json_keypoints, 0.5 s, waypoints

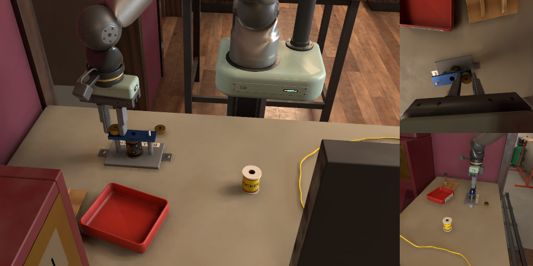R 516 -289 76, 0 0 -100, -9 -100 0, 23. Camera 1155 -41 601, -77 -8 -63, -11 99 1
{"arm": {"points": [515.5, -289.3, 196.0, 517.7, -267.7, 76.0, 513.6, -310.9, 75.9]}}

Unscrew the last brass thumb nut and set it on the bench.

{"arm": {"points": [516.6, -290.2, 195.9, 513.4, -280.7, 75.9, 520.0, -299.7, 76.0]}}
